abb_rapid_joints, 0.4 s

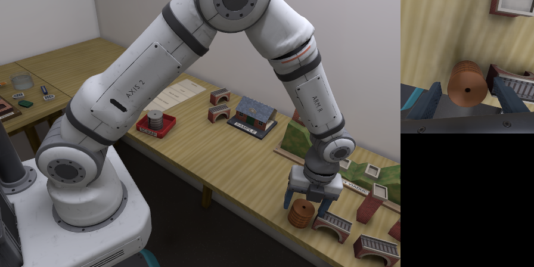R joints 29 37 107 -1 35 -70, 514 -260 854, 3 -3 -100, 67 -74 4, 75. Torso joints 482. Base. Camera 24 -453 1430, 46 63 -63, 84 -55 6
MoveAbsJ [29.5,36.6,107.1,-1.2,34.5,-70.4], vmax, fine, tool0;
g_MoveTo 75.3;
Set_torso [482.4];
Set_base [0.0,0.0,0.0];

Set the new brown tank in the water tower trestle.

MoveAbsJ [29.9,38.7,105.7,0.3,35.9,-72.0], vmax, fine, tool0;
g_MoveTo 65.7;
Set_torso [481.0];
